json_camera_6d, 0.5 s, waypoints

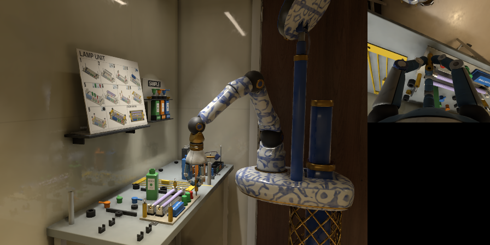R 55 262 1255, 0 99 14, -47 13 -87, 9, tips 0 -11 145, 12 7 146, -10 7 145. Base. Camera 430, 0 -100 -8
{"arm": {"position": [0.055, 0.262, 1.255], "rotation": [0.882, 0.065, -0.467, -0.472, 0.125, -0.873], "gripper": 0.009, "thumb": [0.000, -0.011, 0.145], "index": [0.012, 0.007, 0.146], "middle": [-0.010, 0.007, 0.145]}, "base": [0.000, 0.000, 0.000]}

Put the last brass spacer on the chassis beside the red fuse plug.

{"arm": {"position": [0.054, 0.282, 1.257], "rotation": [0.882, 0.066, -0.467, -0.472, 0.123, -0.873], "gripper": 0.000, "thumb": [0.001, 0.002, 0.138], "index": [-0.010, -0.005, 0.131], "middle": [0.006, -0.002, 0.135]}, "base": [0.000, 0.000, 0.000]}
